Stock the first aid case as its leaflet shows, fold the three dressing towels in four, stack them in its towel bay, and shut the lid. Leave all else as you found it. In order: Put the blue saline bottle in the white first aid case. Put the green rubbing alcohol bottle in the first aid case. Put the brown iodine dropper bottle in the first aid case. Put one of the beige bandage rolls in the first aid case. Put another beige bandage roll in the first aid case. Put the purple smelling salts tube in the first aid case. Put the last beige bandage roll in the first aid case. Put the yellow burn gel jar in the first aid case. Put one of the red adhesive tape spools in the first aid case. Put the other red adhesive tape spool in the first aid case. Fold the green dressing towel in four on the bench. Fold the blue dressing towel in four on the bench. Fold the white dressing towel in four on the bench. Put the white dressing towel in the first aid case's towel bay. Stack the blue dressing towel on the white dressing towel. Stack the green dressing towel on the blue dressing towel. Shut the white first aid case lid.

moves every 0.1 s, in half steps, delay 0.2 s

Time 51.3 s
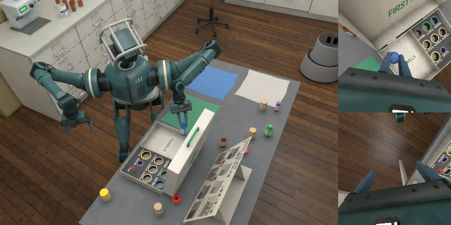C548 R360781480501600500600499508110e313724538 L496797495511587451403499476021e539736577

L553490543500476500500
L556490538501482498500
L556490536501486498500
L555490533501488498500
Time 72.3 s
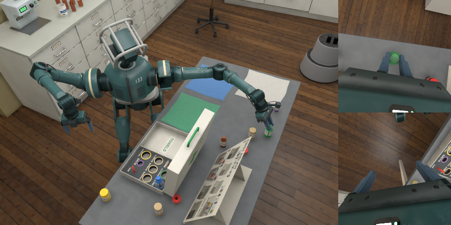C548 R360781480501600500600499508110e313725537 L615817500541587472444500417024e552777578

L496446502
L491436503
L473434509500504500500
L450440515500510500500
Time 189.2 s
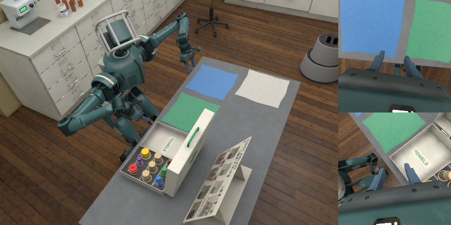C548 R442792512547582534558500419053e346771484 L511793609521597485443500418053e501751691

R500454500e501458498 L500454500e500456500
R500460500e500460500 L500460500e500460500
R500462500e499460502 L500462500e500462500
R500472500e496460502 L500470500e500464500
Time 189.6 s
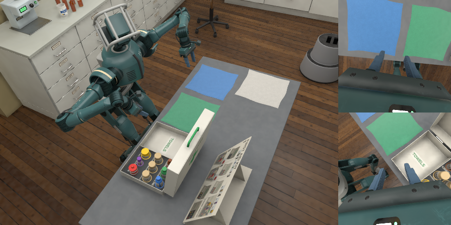C548 R442781512547582533558500419053e346762484 L511782609521597485443500418053e501742691

R500486500e495474504 L500486500e501476503
hold
hold
hold
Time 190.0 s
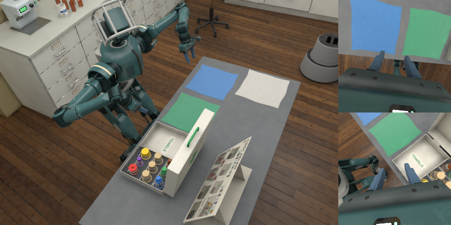C548 R442776512547582534558500419053e346756484 L511777609521597485443500418053e501736692

hold
hold
E514500
E541500
E571500
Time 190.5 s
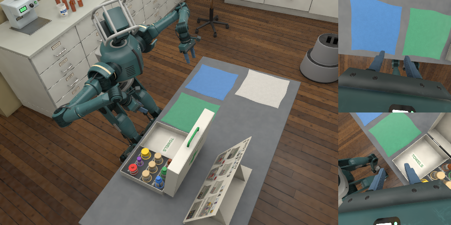C548 R442776512547582534558500419053e346756484 L511777609521597485443500418053e501736692

E591500
E590500
E569500
hold
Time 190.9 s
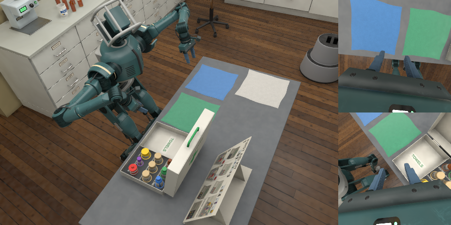C548 R442776512547582534558500419053e346756484 L511777609521597485443500418053e501736692

hold
hold
hold
hold
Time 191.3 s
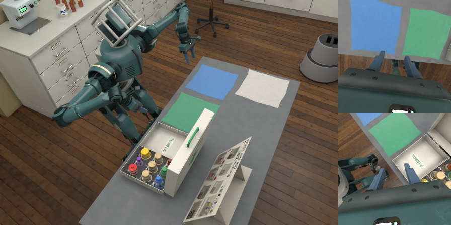C548 R442776512547582534558500419053e346756484 L511777609521597485443500418053e501736692

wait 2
R517506502499506503500 L506506490
R537514505499514507500 L512512480501498502500
R555522509498522513500 L518520470503496505500
R568526511497528515500 L522524461503496505500
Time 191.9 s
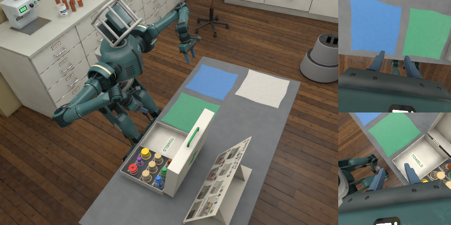C548 R444777512547582532557500418053e347756484 L512778608521597485443500418053e502736691

R576528511497530515500 L524526457502498504500
R578530510497532515500 L524528457502498504500
R576530511497532515500 L524528457503496505500
R577530512497532515500e607490496 L523526455503496505500
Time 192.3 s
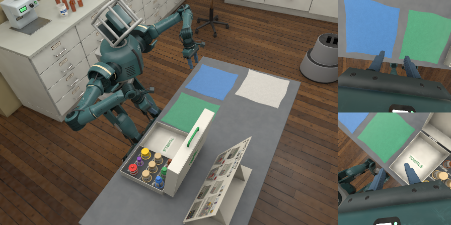C548 R460783515542589520537504407053e373756476 L517784599518598488445500416053e507736679

R577528512497532515500 L523528455502496504500
R575528512497532515500 L524528457502496504500
R575528512497532515500 L524526457502496504500
R576530511495532516500 L524528457502496504500
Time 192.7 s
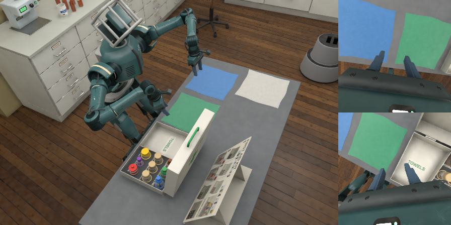C548 R477790517534594509513504401053e396754477 L522790590514599491448500414053e511738668

R572532506495530516500 L525530459503498505500
R570536503497530515500 L526530456503498505500
R569542497501530515500 L531538449503498505500
R566546491504530516500 L539546442504498507500
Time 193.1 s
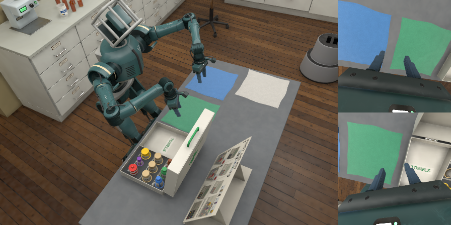C548 R494796519523597498488501401053e418754484 L528796580511599494450500413053e513741656

R565552485505530518500 L543552440505500509500
R560556481508530519500 L543554445505500509500
R553554480507528517500 L538552452505500509500
R547556481506526515500 L535554456504500507500
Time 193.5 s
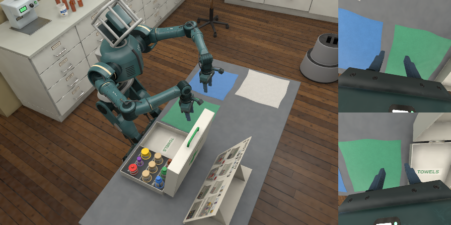C548 R508807517509600497465500406053e434758495 L537807568504600498451500413053e513748639

R541564480504516507500 L534564463502500504500
R539574479501506502500 L534576470
R529568482 L528568480
R518550490 L519550489
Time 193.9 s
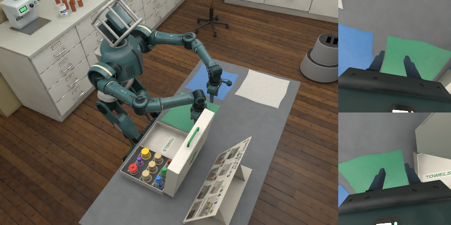C548 R519820513500600500451500413053e445764507 L544820559499600500451500413053e508758623

R508526493 L511524494
L504508498
hold
hold
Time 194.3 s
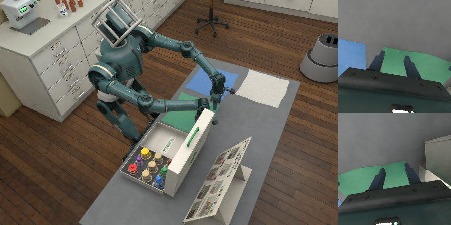C548 R522829511500600500451500413053e447767511 L548829556500600500451500413053e506763618

hold
hold
hold
L501498497
hold
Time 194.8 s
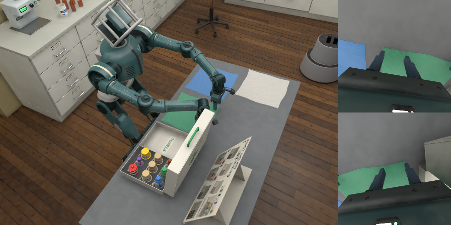C548 R522829511500600500451500413053e447767511 L548829557500600500451500413053e506762618

hold
hold
R501506502 L500506500
R499510503 L500512500
R500516504 L500516500
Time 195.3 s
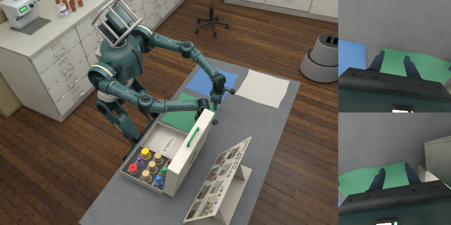C548 R522829511500600500451500413053e447767510 L548829556500600500451500413053e506762618

R500518504 L500518500
R498520505 L498522501
R500518504 L497522499
R500516504 L499516498
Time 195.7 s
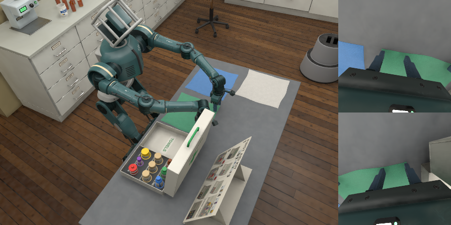C548 R522832512500600500451500413053e447770511 L548833556500600500451500413053e506765617

R500512504 L499512498
hold
hold
R500510504503500501494 L498506496501500502494
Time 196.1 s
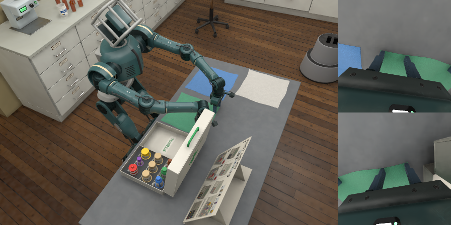C548 R522834513501600499451499413053e447770512 L548835556501600500451500413053e505766616

R502508508503500501490 L497506495501500502490
R502508508 L497506495498500501490
R504508507501500502492 L498506496500500500491
R504508507 L497506495
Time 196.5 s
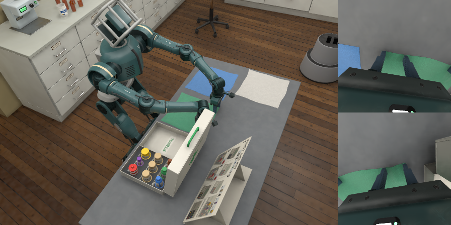C548 R523834513500600499451500413043e448770512 L547835555500600500451500413043e504766615

R503508505502500499494 L497506495501500502495
R504508507 L496506493
R501508506500500500493 L497506495500500500493
R502508508 L494506494
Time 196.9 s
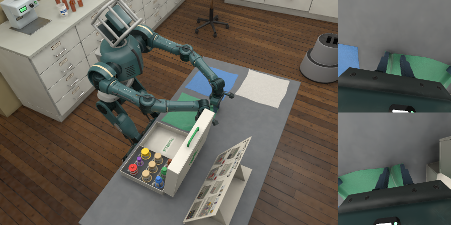C548 R523834515500600500451500413030e448770514 L547835554500600500451500413029e504767614

R503508505501500502494 L497506495500500500494
R504508507 L497506495
R504508507502500499494 L497506495501500502494
R504508507 L496506493
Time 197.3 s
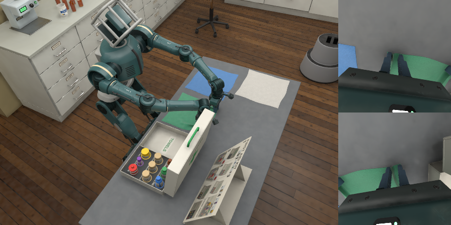C548 R524834516500600499451499413017e449770515 L546835553501600500451500413017e503767613

R503508505501498502496 L494506494500500500496
R502508508 L494506494
R503508505500500500497 L498506496501500502497
R502508504 L497506495
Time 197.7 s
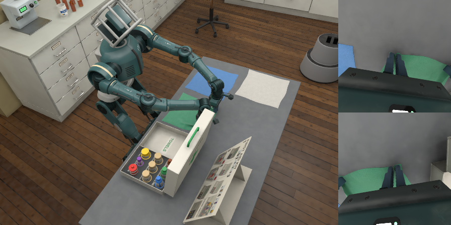C548 R525834517500600500451500413007e450770516 L545835552501600500451500413005e502767612

R500508500501500502505 L498506496498500501505
hold
R500508500500500500495 L500506500500500500495
R500508500
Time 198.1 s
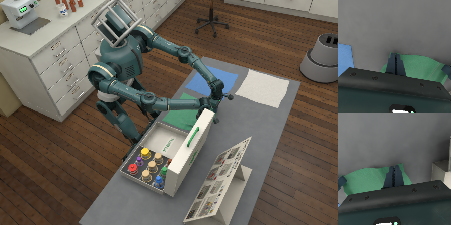C548 R525834518500600500451500413005e450770517 L545835551500600500451500413004e502767611

R501508502
hold
hold
hold
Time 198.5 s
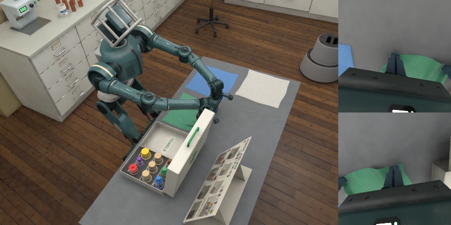C548 R525834518500600499451499413002e450770517 L545835551500600500451500413002e502767612

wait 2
R496500502501500497500 L499498503500500500500
R495490503500500496500 L496488505498500496500
R489474501497500495500 L493474508496500493500
R486462503496500493500 L491462512496500493500
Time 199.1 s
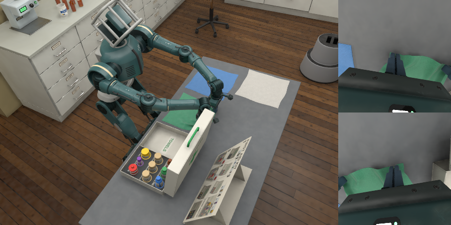C548 R524833518502600499451500413002e448770513 L545834552502600499451500413002e504765615

R484458504495500491500 L489458513496500493500e522458545
R482460505495500491500 L487460514495500491500
R479462507496500493500 L482462517495500491500
R477466508496500493500 L477466517496500493500
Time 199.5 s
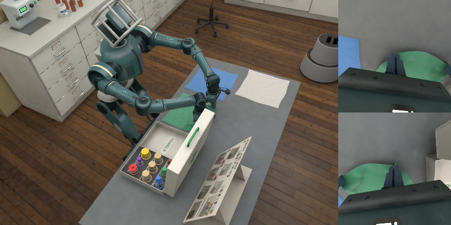C548 R521825519508600495451500413002e442765504 L542826554508600496451500413002e510757625

R474468512494500489500 L477468517494500489500
R473470513493500488500 L476472518493500488500
R469474515493500488500 L471474518493500488500
R468478517493500488500 L469476519493500488500
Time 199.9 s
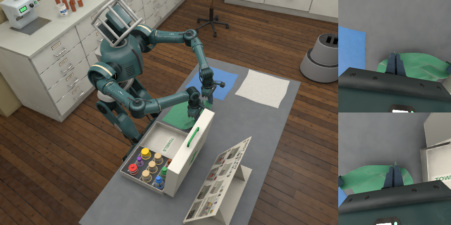C548 R516818521515599492451500413002e438762499 L538819558515599492451500413002e512752633

R468480517493500488500 L468478520493500488500
R468480517493500488500 L468480520493500488500
R467480518493500488500 L468482520493500488500
R467482518492500489500 L468482520493500488500
